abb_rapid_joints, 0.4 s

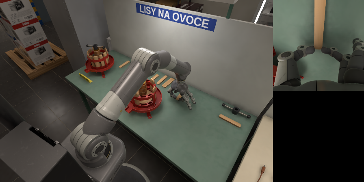R joints 13 56 -1 74 -14 57 67, 711 -158 28, 1 0 -100, -10 -99 0, 18, tips 0 -23 158, 30 112 167, 0 19 160, -30 110 167. Torso joints 725. Base. Camera -100 -361 926, 59 41 -70, 51 -86 -7
MoveAbsJ [13.3,56.4,-0.6,74.3,-14.4,57.1,66.6], vmax, fine, tool0;
g_MoveTo 18.3;
Set_thumb [0.0,-23.0,157.9];
Set_index [30.3,112.2,166.6];
Set_middle [0.0,18.6,160.1];
Set_ring [-30.3,110.0,167.4];
Set_torso [725.1];
Set_base [0.0,0.0,0.0];

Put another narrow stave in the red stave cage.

MoveAbsJ [12.8,50.1,-1.5,75.4,-15.8,63.7,64.2], vmax, fine, tool0;
g_MoveTo 3.4;
Set_thumb [0.0,-21.3,156.9];
Set_index [30.3,109.9,168.2];
Set_middle [0.0,16.4,158.9];
Set_ring [-30.3,110.1,167.3];
